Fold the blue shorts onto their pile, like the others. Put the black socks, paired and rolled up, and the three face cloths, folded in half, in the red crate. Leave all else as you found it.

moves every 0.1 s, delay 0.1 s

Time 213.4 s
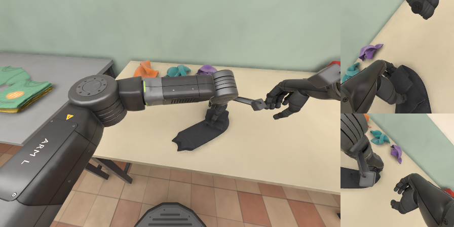C549 R581565309500600500502500600025t515527624i521567625m504567625r487568621l472569610e634545235 L551595331498600496445496416047t514490624i521429625m504427625r487427622l472426609e459545299 E500534

Lt501489500i500505500m500505500r500505500l500505500
Lt500488500i500505500m500505500r500505500l500504500
Lt500488500m500503500
Lt500487500
Lt502486497i500508498m500505499r500507500l500506500
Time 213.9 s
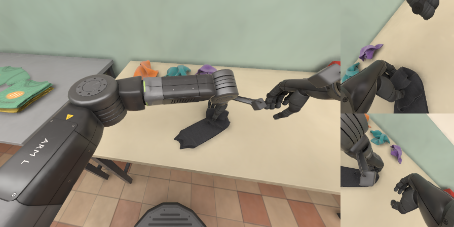C549 R581565309500600500502500600025t515527624i521567625m504567625r487568621l472569610e634545235 L551595331498600496445496416029t514479625i521436626m504435625r487435622l472434609e459545299 E500534

Lt503474492i499516495m500509497r500509500l500508500
Lt504471489i499519494m500511496r500509500l501508500
L499500499t502480493i499512496m500508498
L498500497t501486496i500509498m500505499l501503500
L497500496t501491498i500507499r500503500l500503500
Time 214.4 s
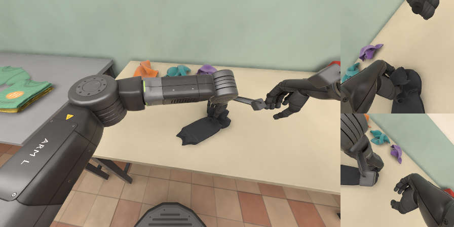C549 R581565309500600500502500600025t515527624i521567625m504567625r487568621l472569610e634545235 L551595331498600497445496416009t516466622i520444624m504442624r487445622l473443609e459545299 E500534

L497501496t500494499i500506499m501503500r500503500l500503500
L497501496t500496500i500506499m501504500r500504499l500503500
L497501496t499497500i500505499r501504499l500503500
L497501496t499498499i500504499
L497501496t499497499r500503500l500502500
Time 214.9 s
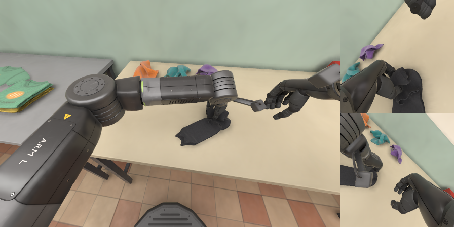C549 R581565309500600500502500600025t515527624i521567625m504567625r487568621l472569610e634545235 L550595329498600497445497416010t516469624i521444626m504444625r488448622l472447609e458545299 E500534

L497501496t499498500l500502500
L497501496t499498500i500503500
L496501495
L496501495t499498500
L497501496m500502500r501502499
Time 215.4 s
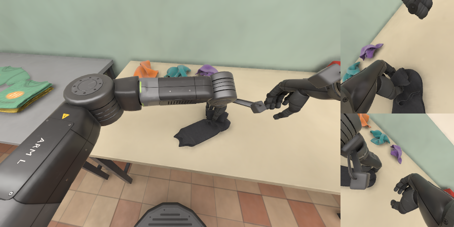C549 R581565309500600500502500600025t515527624i521567625m504567625r487568621l472569610e634545235 L549595328498600497445497416011t516470624i521445626m504444625r487450622l472449609e457545300 E500534

L497501496
L497501496l500501500
L497501496r500502500
L497501496m500502499
L497501495
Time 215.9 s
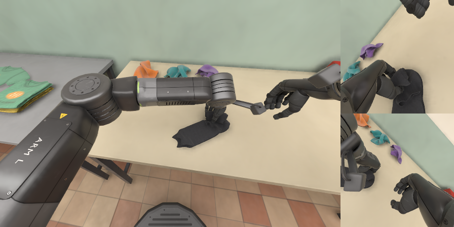C549 R581565309500600500502500600025t515527624i521567625m504567625r487568621l472569610e634545235 L548595327498600497445497416011t516471625i521445626m504445626r487451622l472450609e456545300 E500534

L497501495
L497501496
L497501497
hold
hold
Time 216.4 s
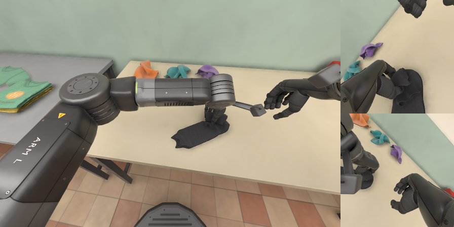C549 R581565309500600500502500600025t515527624i521567625m504567625r487568621l472569610e634545235 L548595325498600497445497416011t516471625i521445626m504445625r487451622l472450609e455545300 E500534

hold
L498500498503499499500
L498499497506499497500
L497498497509500494500
L497497497511500493500
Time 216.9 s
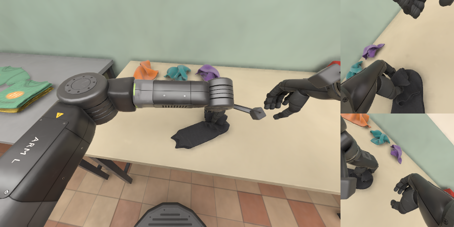C549 R581565309500600500502500600025t515527624i521567625m504567625r487568621l472569610e634545235 L547594325503600504446505416011t516471625i521445626m504445625r487451622l472450609e452545300 E500534

L497497497512500493500
L497497496513500492500i500503499
L497497496514500491500t499496499
L497497496515500491500e491507501
L497497496515500491500e493508501
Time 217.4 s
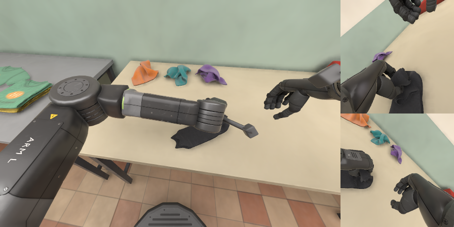C549 R581565309500600500502500600025t515527624i521567625m504567625r487568621l472569610e635545234 L547592324519593530449535421011t516471625i522446626m504445625r487452622l472450609e447547301 E500534

L497497496515500490500e493511501
L497497496514500490500
L497497496514500491500
L497497496513500492500
L498499496511500493500
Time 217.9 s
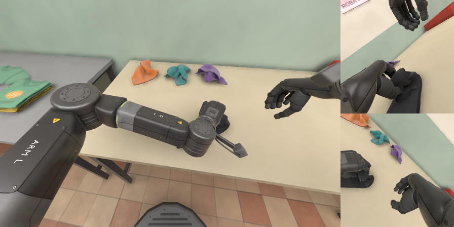C550 R581565309500600500502500600025t515527624i521567625m504567625r487568621l472569610e635545234 L546590323533579551457561433011t516471625i522446626m504445625r487452622l472450609e443554301 E500534

L498499497510500494500
L498499497508500495500
L499499498505500497500
L499499499e503499499
hold
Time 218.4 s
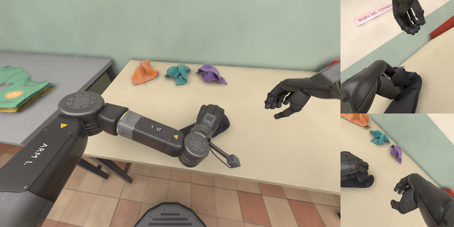C549 R581565309500600500502500600025t515527624i521567625m504567625r487568621l472569610e635545234 L546591323537572559461569439011t516471625i522446626m504445625r487452622l472450609e443558301 E500534

hold
hold
hold
Lt500498500i499500500m500499500r500498500l499498500
L500498499t499502499i500493500m500492500r500493500l497490501
L500497499499500500500t499505500i499488500m500486500r499482500l499481501
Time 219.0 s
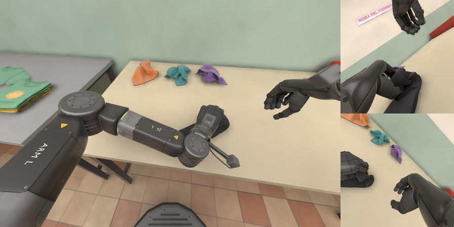C549 R581565309500600500502500600025t515527624i521567625m504567625r487568621l472569610e635545234 L546591323537572558461569439013t515472625i521444626m504443626r487449622l471448610e443558301 E500534

Lt500506500i500487499m500485500r500480500l501479500
Lt500505500i500488499m500490500l502486499
L499498499i500493500r501492499
L499498499499500500500i500497500l501497499
hold
